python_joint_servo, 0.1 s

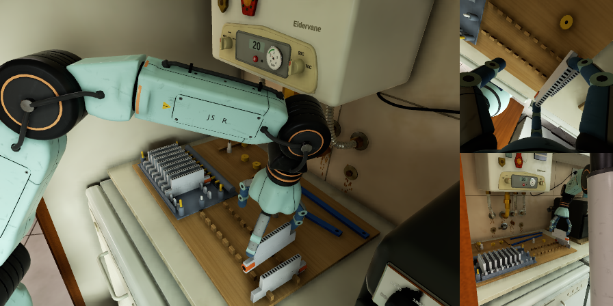R joints 32 15 80 18 83 52, 439 -194 129, -1 24 -97, 4 -97 -24, 113, tips 0 -63 146, 56 32 146, -56 33 146. Torso joints 105. Base. Camera 119 -526 580, 50 69 -53, 82 -58 1
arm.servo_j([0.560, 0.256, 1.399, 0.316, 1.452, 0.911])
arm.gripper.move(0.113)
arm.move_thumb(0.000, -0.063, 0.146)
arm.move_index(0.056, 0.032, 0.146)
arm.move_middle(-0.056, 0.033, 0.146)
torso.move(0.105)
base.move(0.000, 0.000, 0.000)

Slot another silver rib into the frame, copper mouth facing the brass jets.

arm.servo_j([0.502, 0.226, 1.392, 0.268, 1.517, 0.718])
arm.gripper.move(0.097)
arm.move_index(0.049, 0.030, 0.147)
arm.move_middle(-0.050, 0.031, 0.147)
